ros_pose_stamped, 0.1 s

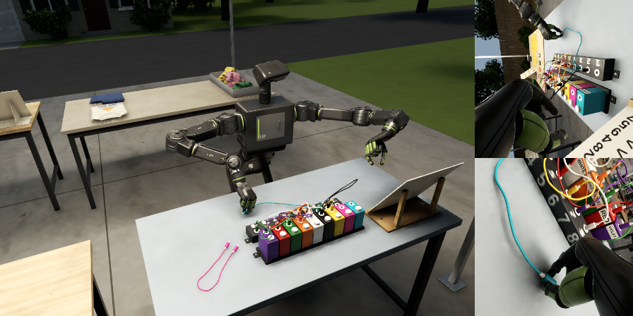R 440 -274 18, 9 -22 -97, 91 41 0, 1, tips 16 35 124, 17 57 126, 7 45 62, -10 43 56, -22 41 51. L 608 258 240, 65 -29 -70, 40 91 0, 13, tips 15 -27 124, 16 -66 126, 7 -44 74, -10 -40 66, -21 -39 59. Base. Camera 1524 -659 935, -83 27 -49, 33 94 -4
right_pose: {position: {x: 0.4401, y: -0.2740, z: 0.0176}, orientation: {x: 0.541, y: 0.833, z: -0.068, w: 0.100}}
right_gripper: {position: 0.0010}
right_thumb: {thumb_x: 0.0159, thumb_y: 0.0352, thumb_z: 0.1238}
right_index: {index_x: 0.0172, index_y: 0.0571, index_z: 0.1258}
right_middle: {middle_x: 0.0067, middle_y: 0.0452, middle_z: 0.0623}
right_ring: {ring_x: -0.0100, ring_y: 0.0433, ring_z: 0.0555}
right_little: {little_x: -0.0218, little_y: 0.0414, little_z: 0.0509}
left_pose: {position: {x: 0.6084, y: 0.2582, z: 0.2403}, orientation: {x: 0.191, y: 0.902, z: -0.080, w: 0.379}}
left_gripper: {position: 0.0130}
left_thumb: {thumb_x: 0.0150, thumb_y: -0.0271, thumb_z: 0.1242}
left_index: {index_x: 0.0155, index_y: -0.0665, index_z: 0.1255}
left_middle: {middle_x: 0.0067, middle_y: -0.0437, middle_z: 0.0739}
left_ring: {ring_x: -0.0096, ring_y: -0.0401, ring_z: 0.0660}
left_little: {little_x: -0.0211, little_y: -0.0388, little_z: 0.0595}
base: {forward: 0.0000, left: 0.0000, turn_left: 0.000}

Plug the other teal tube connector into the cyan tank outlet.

right_pose: {position: {x: 0.4365, y: -0.2735, z: 0.0170}, orientation: {x: 0.602, y: 0.789, z: -0.076, w: 0.094}}
right_gripper: {position: 0.0004}
right_thumb: {thumb_x: 0.0180, thumb_y: 0.0505, thumb_z: 0.1182}
right_index: {index_x: 0.0189, index_y: 0.0413, index_z: 0.1195}
right_middle: {middle_x: 0.0066, middle_y: 0.0452, middle_z: 0.0622}
right_ring: {ring_x: -0.0104, ring_y: 0.0428, ring_z: 0.0556}
right_little: {little_x: -0.0211, little_y: 0.0405, little_z: 0.0516}
left_pose: {position: {x: 0.6083, y: 0.2582, z: 0.2403}, orientation: {x: 0.191, y: 0.902, z: -0.080, w: 0.379}}
left_gripper: {position: 0.0131}
left_thumb: {thumb_x: 0.0150, thumb_y: -0.0277, thumb_z: 0.1242}
left_index: {index_x: 0.0154, index_y: -0.0667, index_z: 0.1255}
left_middle: {middle_x: 0.0066, middle_y: -0.0439, middle_z: 0.0736}
left_ring: {ring_x: -0.0096, ring_y: -0.0402, ring_z: 0.0660}
left_little: {little_x: -0.0209, little_y: -0.0387, little_z: 0.0595}
base: {forward: 0.0001, left: -0.0001, turn_left: 0.000}
